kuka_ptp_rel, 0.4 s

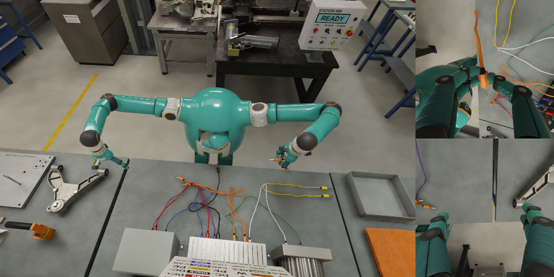R joints 8 102 18 101 -76 103 -74, 346 -501 1076, -1 -1 -100, 1 -100 1, 126, tips 0 -75 146, 12 74 147, -12 74 147. L joints 107 104 -71 120 -49 105 45, 276 330 1136, -23 -11 -97, 97 -3 -23, 9, tips 0 12 145, 12 -15 146, -12 -15 147. Torso joints 473. Base. Camera 799 26 1972, -59 -5 -80, -8 100 0

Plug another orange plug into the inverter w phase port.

L: GRIP(0.0)
